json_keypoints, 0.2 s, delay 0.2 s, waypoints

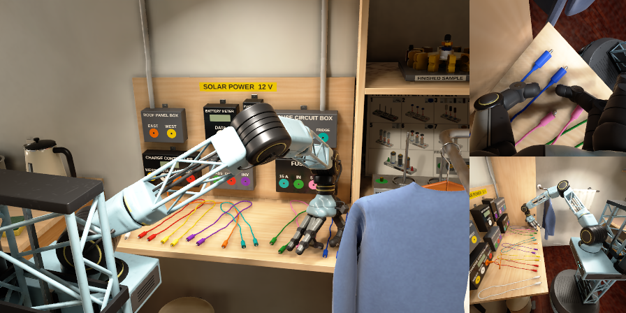R 563 -507 13, -28 -9 -96, -71 69 14, 26, tips 0 -25 158, 30 125 157, 0 24 160, -30 121 160. Base. Camera -754 -720 836, 87 34 -35, 35 -94 -5
{"arm": {"points": [596.4, -496.7, 128.1, 579.6, -523.1, 10.1, 547.2, -491.4, 16.5], "thumb": [0.0, -25.5, 157.6], "index": [30.3, 124.7, 157.0], "middle": [0.0, 23.5, 159.9], "ring": [-30.3, 121.1, 160.2]}, "base": [0.0, 0.0, 0.000]}

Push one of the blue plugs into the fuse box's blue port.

{"arm": {"points": [598.3, -495.4, 117.6, 577.5, -520.6, 0.7, 551.0, -494.6, 5.8], "thumb": [0.0, -19.6, 157.4], "index": [30.3, 124.7, 156.9], "middle": [0.0, 18.5, 159.9], "ring": [-30.3, 124.8, 156.6]}, "base": [0.5, 0.0, 0.000]}
